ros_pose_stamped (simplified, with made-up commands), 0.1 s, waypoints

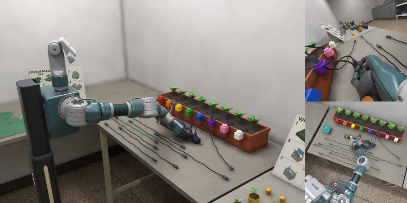R 704 -199 38, 74 -41 -53, -50 -86 -4, 0, tips 22 42 101, 19 64 108, 7 45 63, -11 43 56, -22 42 51. Base. Camera -341 -1390 836, 51 78 -35, 83 -56 -4
pose: {position: {x: 0.7044, y: -0.1992, z: 0.0377}, orientation: {x: 0.843, y: -0.239, z: 0.470, w: 0.108}}
gripper: {position: 0.0000}
thumb: {thumb_x: 0.0217, thumb_y: 0.0416, thumb_z: 0.1009}
index: {index_x: 0.0186, index_y: 0.0637, index_z: 0.1084}
middle: {middle_x: 0.0068, middle_y: 0.0448, middle_z: 0.0626}
ring: {ring_x: -0.0105, ring_y: 0.0435, ring_z: 0.0561}
little: {little_x: -0.0225, little_y: 0.0423, little_z: 0.0508}
base: {forward: 0.0000, left: 0.0000, turn_left: 0.000}

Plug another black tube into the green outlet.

pose: {position: {x: 0.7006, y: -0.1986, z: 0.0382}, orientation: {x: 0.845, y: -0.240, z: 0.467, w: 0.098}}
gripper: {position: 0.0010}
thumb: {thumb_x: 0.0217, thumb_y: 0.0573, thumb_z: 0.0914}
index: {index_x: 0.0245, index_y: 0.0342, index_z: 0.0885}
middle: {middle_x: 0.0068, middle_y: 0.0447, middle_z: 0.0626}
ring: {ring_x: -0.0106, ring_y: 0.0435, ring_z: 0.0561}
little: {little_x: -0.0221, little_y: 0.0423, little_z: 0.0508}
base: {forward: 0.0001, left: 0.0003, turn_left: 0.003}
